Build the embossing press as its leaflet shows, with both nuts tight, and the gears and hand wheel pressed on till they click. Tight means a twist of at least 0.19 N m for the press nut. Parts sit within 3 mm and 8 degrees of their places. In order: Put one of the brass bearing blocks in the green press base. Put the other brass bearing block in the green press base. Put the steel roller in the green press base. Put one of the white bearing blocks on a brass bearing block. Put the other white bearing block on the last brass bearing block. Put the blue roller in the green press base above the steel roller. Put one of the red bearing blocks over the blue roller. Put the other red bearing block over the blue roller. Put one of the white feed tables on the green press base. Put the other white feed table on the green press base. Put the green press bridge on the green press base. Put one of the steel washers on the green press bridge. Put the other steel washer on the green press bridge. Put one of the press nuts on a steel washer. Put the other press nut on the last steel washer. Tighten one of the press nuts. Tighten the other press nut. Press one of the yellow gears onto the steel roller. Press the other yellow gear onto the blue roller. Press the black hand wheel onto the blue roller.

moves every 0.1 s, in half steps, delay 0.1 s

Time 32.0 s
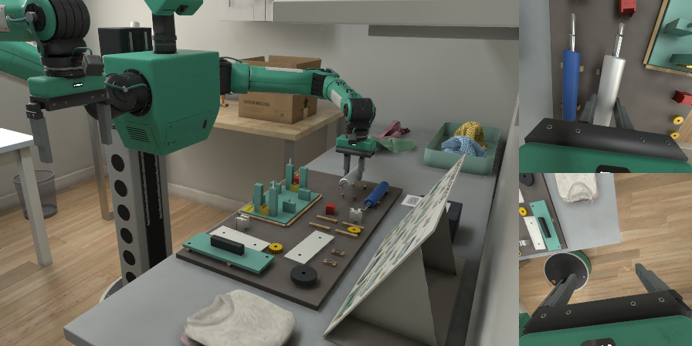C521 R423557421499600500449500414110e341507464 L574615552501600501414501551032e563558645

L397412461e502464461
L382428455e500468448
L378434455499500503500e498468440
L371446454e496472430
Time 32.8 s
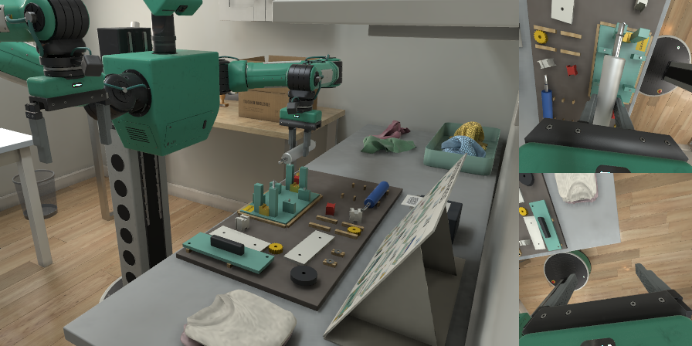C521 R423557421499600500449500414110e341507464 L529595534500600500414500551032e562547623

L454590485e495546464
Re503500496 L484606499e498556487
L495596503e498552496
L499568503e497542499
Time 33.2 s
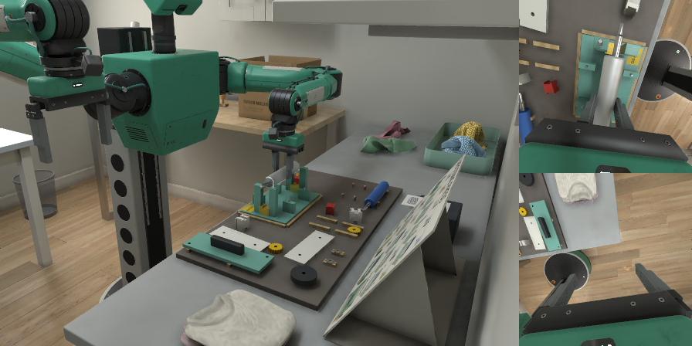C521 R424557421499600500449500414110e342507464 L520616531500600500414500551032e560558615

L499542503e497526499
L499518503e499510498
hold
hold
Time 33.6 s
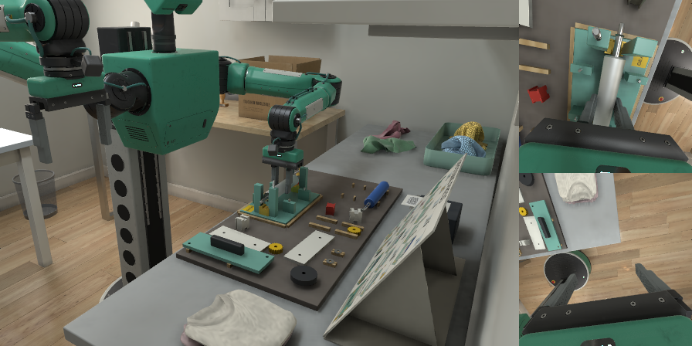C521 R423557421499600500449500414110e341507464 L520622531500600500414500551032e560562615

hold
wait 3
L499496503
L499498503
L499502503499500498500
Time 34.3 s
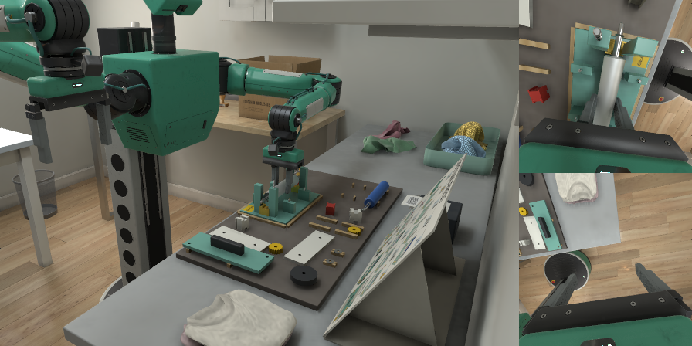C521 R423557421499600500449500414110e341507464 L520622531500600500414500551032e560561615

L499506503
L499508503
L499506503
hold
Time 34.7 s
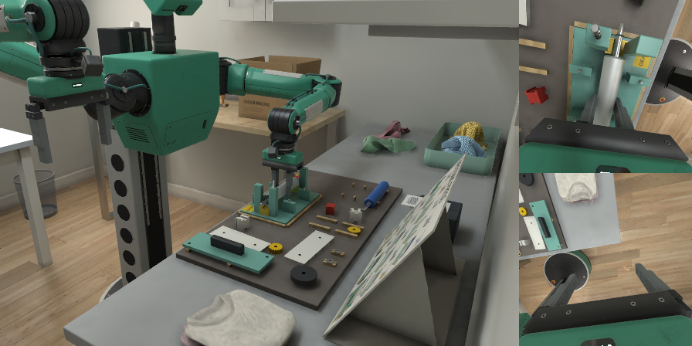C521 R423557421499600500449500414110e341507464 L520625531501600500414501551032e560563615

hold
hold
L499506503
L499516503
L499514503
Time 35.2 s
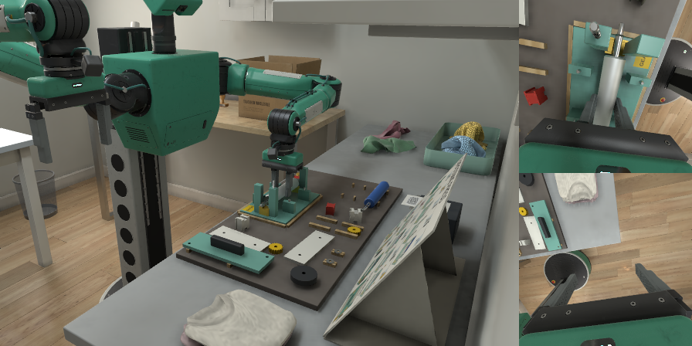C521 R423557421499600500449500414110e341507464 L520626531501600500414501551032e560564615

L501504502498500501511
hold
L499500503
hold
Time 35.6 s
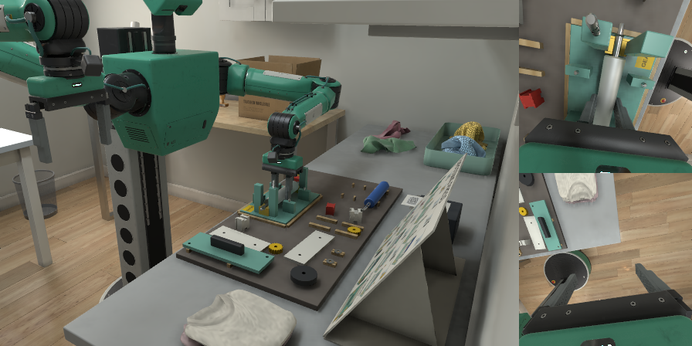C521 R423557421499600500449500414110e341507464 L520627531500600500414501551032e560564615

hold
hold
hold
hold
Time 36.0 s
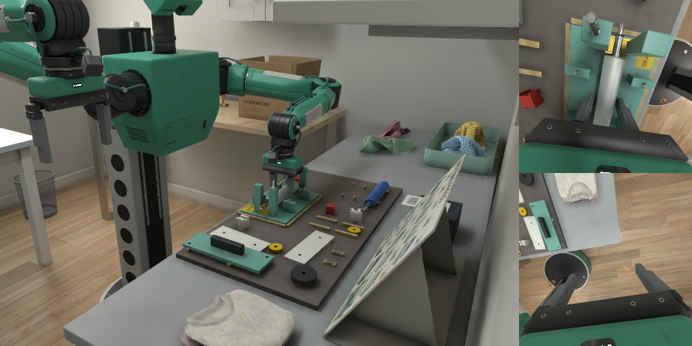C521 R423557421499600500449500414110e342507464 L520628531500600499414501551043e560565615

L500464500
L504430500500496500500
L522420491500474500500
L545436482502448499500e501462493
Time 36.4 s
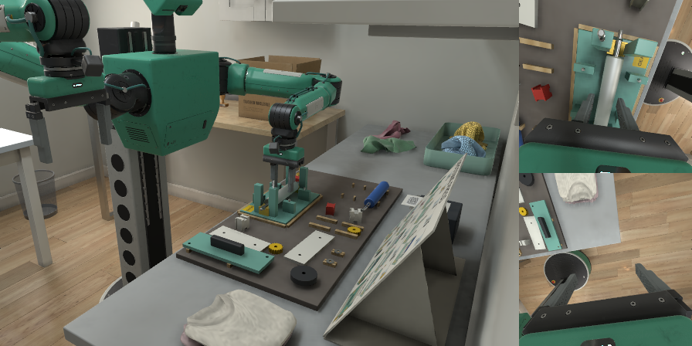C521 R423557421499600500449500414110e342507464 L521619531500600499413501549043e560561615

Re503500496 L568456470502426499500e500472491
L578476464500414500497e498484488
Re503492496 L582488462500408500500
L583498464500406500500
